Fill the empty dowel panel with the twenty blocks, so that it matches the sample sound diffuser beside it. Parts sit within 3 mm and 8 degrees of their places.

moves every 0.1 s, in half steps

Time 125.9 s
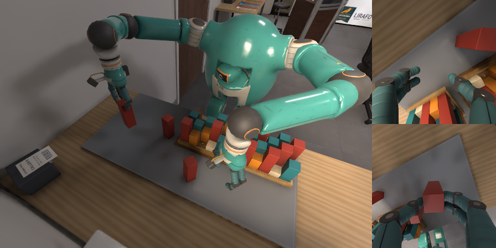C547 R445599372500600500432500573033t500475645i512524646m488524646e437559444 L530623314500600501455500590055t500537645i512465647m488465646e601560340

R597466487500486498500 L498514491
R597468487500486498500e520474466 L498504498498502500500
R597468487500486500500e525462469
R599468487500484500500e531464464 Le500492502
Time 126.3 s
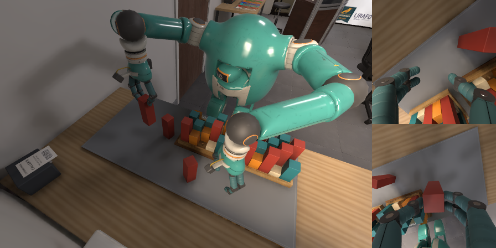C547 R466591369500600500425500566033t500475645i512524646m488524646e442553437 L530624312500600500457500590055t500537645i512465647m488465646e600560340

R599472487500484498500
R597478487502486498500e536476459
R598470485500486500500e544460461
R599476487500486500500e547468457
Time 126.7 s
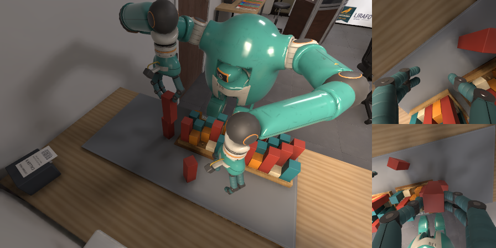C547 R488585366500600500418500557033t500475645i512524646m488524646e450546428 L530624312500600500457500590055t500537645i512465647m488465646e600560340

R601482488500486498500e547482455
R600482485498484498500e552486452
R597494487500484500500e553490455
R589502489500486500500
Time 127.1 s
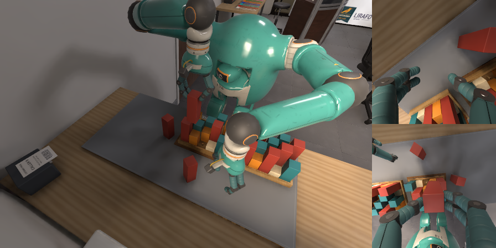C547 R509582363500600500412500547033t500475645i512524646m488524646e462543418 L530624312500600500457500590055t500537645i512465647m488465646e600560340

R563514492
R534524495500496498500
R513524499
R504518501 L500500500
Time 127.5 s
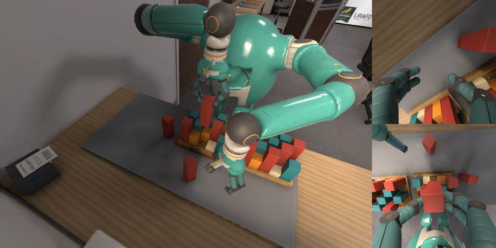C547 R519586362500600500410500543033t500475645i512524646m488524646e466544413 L530624312500600500457500590055t500537645i512465647m488465646e600560340

R500512500
R500508500
hold
hold
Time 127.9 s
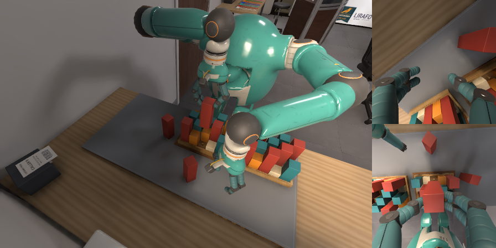C547 R519588362500600500410500543033t500475645i512524646m488524646e466545413 L530624312500600500457500590055t500537645i512465647m488465646e600560340

hold
R502508500498500502500
R502516500
R502520502
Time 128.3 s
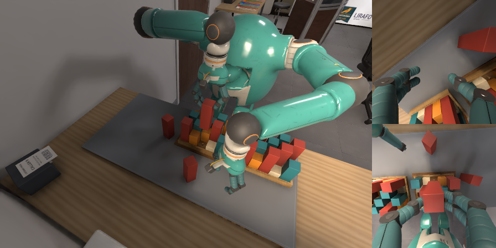C547 R519591362500600499410500543033t500475645i512524646m488524646e466546413 L530624312500600500457500590055t500537645i512465647m488465646e600560340

R500520500
R500528500
R500538500
R500544500
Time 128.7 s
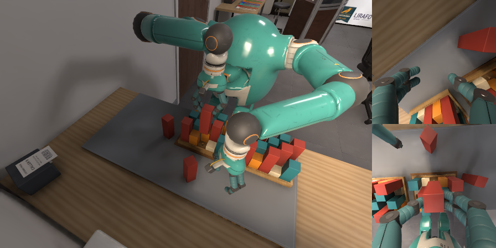C547 R519598362500600499410500543033t500475645i512524646m488524646e465549413 L530624312500600500457500590055t500537645i512465647m488465646e600560340

R500544500
R500544502
R500544502
R500544500
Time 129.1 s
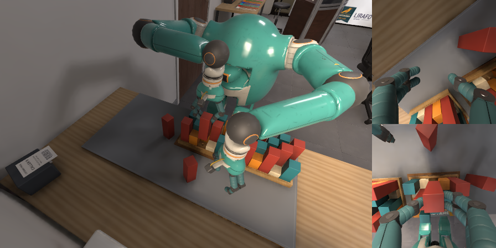C547 R519608362500600499410500543033t500475645i512524646m488524646e463554412 L530624312500600500457500590055t500537645i512465647m488465646e600560340

R500544500
R500544500
R500542500
R502534500e498510500
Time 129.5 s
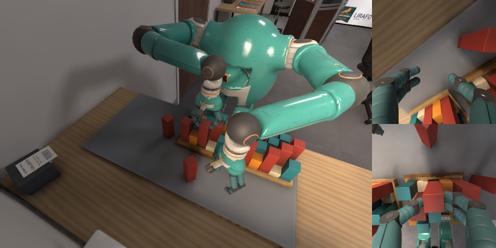C547 R519617362500600499410500543033t500475645i512524646m488524646e462559411 L530624312500600500457500590055t500537645i512465647m488465646e600560340

R500522500
R500514500
R500516502
R500514500
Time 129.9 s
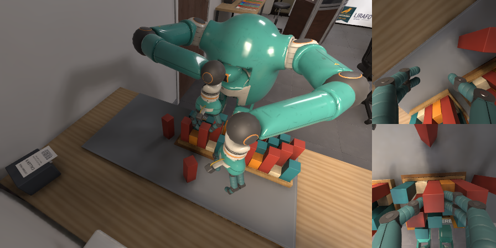C547 R519621362500600499410500543033t500475645i512524646m488524646e462560411 L530624312500600500457500590055t500537645i512465647m488465646e600560340

R500510500
R500506500
hold
hold
R500500500
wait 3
R500502500t500510497i500492498m500492498
R500504500500498500500t500502500i500498500m500499500 L498498500
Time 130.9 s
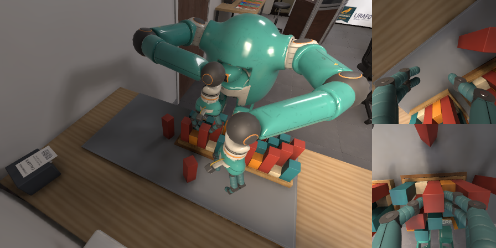C547 R519622362499600499410500543033t500474645i512524646m488524646e462561411 L530624312500600500457500590055t500537645i512465647m488465646e600560340

Rt500499500i500501500m500501500 L493488503
R500498502500500500500t500498500i500503500m500503500 L484478509
R500484502t500497500i500504500m500504500 L463468520
R496466501500502500500t500494500i500507500m500506500 L442462532
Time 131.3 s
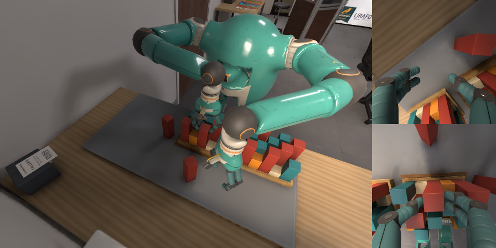C547 R519620362499600499409500542039t500472645i512527647m488527646e462560411 L526620314500600500457500590055t500537645i512465647m488465646e596558341

R482452506500504500500t500492500i500508500m500508500 L428462539
R464446514500508500500 L421470542
R437454525500512500500 L423482540
R414472534500516500500 L434496537
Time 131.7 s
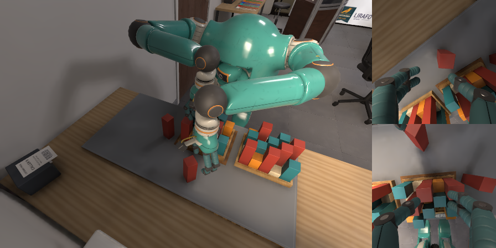C547 R511610365499600499412500548053t500464645i512534647m488534646e457555417 L510613323500600500457500590055t500537645i512465647m488465646e581556347

R405488538500520500500 L456508523
R403500540502520498500 L477518511
R405512538502520498500e446502576 L493520503
R414522536502518500500 L500516500
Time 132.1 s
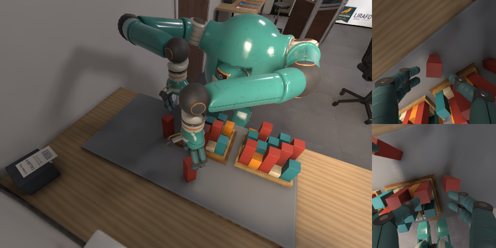C547 R490610374500600499420501560054t500464645i512535647m488535646e444555433 L504616327500600500457500590055t500537645i512465647m488465646e575558349

R437526527500512500500 L500510500
R459530517500508500500 L500508500
R482526508
R496520501 L502502498
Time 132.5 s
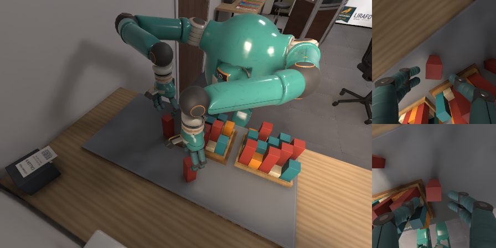C547 R480615378500600499424501566054t500464645i512535647m488535646e439558441 L504618327500600500457500590055t500537645i512465647m488465646e575559349

R500514498
R500510500
R500504500
hold
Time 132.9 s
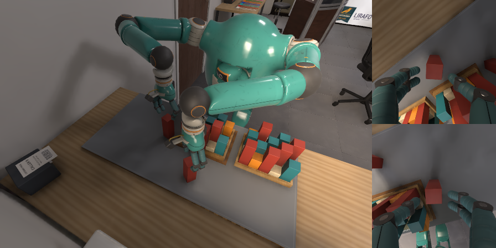C547 R480618378500600499424500565054t500464645i512535647m488535646e439559441 L504618327500600500457500590055t500537645i512465647m488465646e576559349

hold
L498520500t500495500i500505500m500505500
L498540500
L500540500500502500500t500495500i500505500m500505500
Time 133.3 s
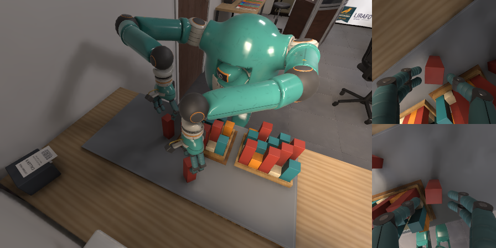C547 R480618378500600499424500565054t500464645i512535647m488535646e439559441 L504623327500600500457500590047t500533645i512469647m488469646e575561349

L500524500t500495500i500505500m500505500
L500512502t500495500i500505500m500505500
Lt500495500i500505500m500505500
Lt500495500i500505500m500505500
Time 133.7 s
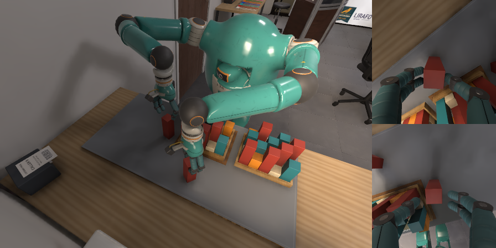C547 R480617378500600499424500565054t500464645i512535647m488535646e439559441 L504626327500600500458500591036t500527646i512474647m488474647e575563349

Lt500495500i500505500m500505500
Lt500497499i500503499m500502499
Lt500490497i500507498m500507498
L500498500t500484494i500512496m500512496
L500494500t500483494i500513496m500513496
L500480500t500483494i500514496m500514496
